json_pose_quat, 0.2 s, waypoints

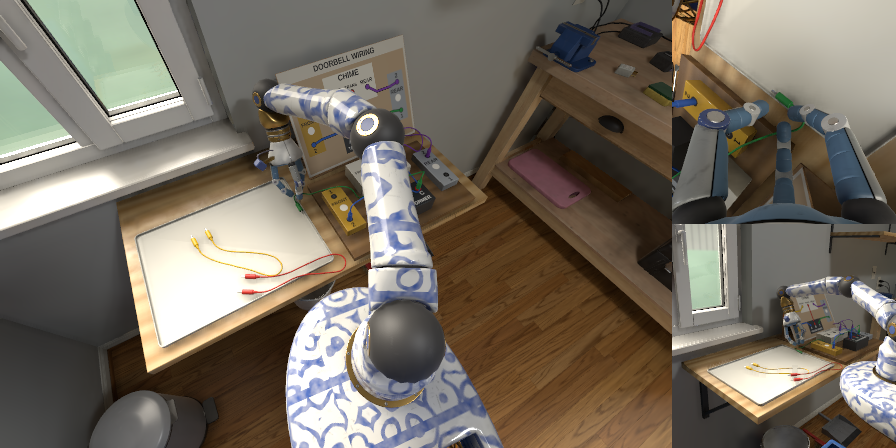R 542 44 895, -46 -2 -89, 87 15 -46, 21, tips 0 -28 147, 12 7 146, -12 7 146. Base. Camera 6 126 1538, 51 -19 -84, -35 -94 0
{"arm": {"position": [0.542, 0.044, 0.895], "rotation": [0.174, -0.631, -0.738, 0.164], "gripper": 0.021, "thumb": [0.000, -0.028, 0.147], "index": [0.012, 0.007, 0.146], "middle": [-0.012, 0.007, 0.146]}, "base": [0.000, 0.000, 0.000]}

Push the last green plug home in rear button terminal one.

{"arm": {"position": [0.539, 0.046, 0.897], "rotation": [0.160, -0.524, -0.829, 0.114], "thumb": [0.000, -0.029, 0.147]}, "base": [0.001, 0.000, 0.000]}
